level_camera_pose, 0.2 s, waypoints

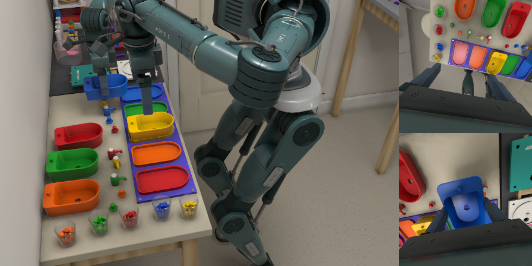R -290 708 1115, -1 100 0, -24 -1 97, 79. L -125 541 810, 0 100 0, -23 0 97, 110. Base. Camera 801, 0 63 78, 100 0 0
R428677529499600500476499597079 L469635452500600500477500597110 B500500500

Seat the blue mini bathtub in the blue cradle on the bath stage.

R438678536500600501477499597069
